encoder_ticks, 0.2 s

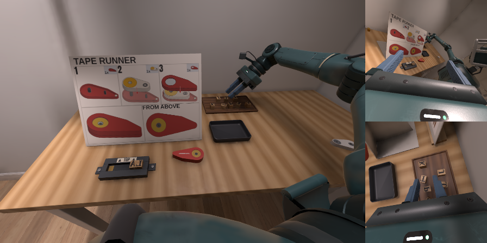R joints 105 58 -116 53 144 -80 93, 554 -414 80, 17 61 -78, 96 -27 -1, 33. L joints 6 57 57 113 -41 91 2, 288 355 328, 40 -91 -11, -80 -41 43, 110. Torso joints 259. Base. Head -19 42. Camera 108 -28 394, 70 -25 -66, -33 -94 0
3237,2709,725,2655,3682,1137,3105,33,2115,2701,2695,3334,1576,3080,2067,110,259,0,0,2048,1828,2522

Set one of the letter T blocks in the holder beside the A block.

3164,2674,800,2558,3674,1176,3148,33,2116,2703,2695,3333,1577,3080,2068,110,258,0,0,2048,1828,2522
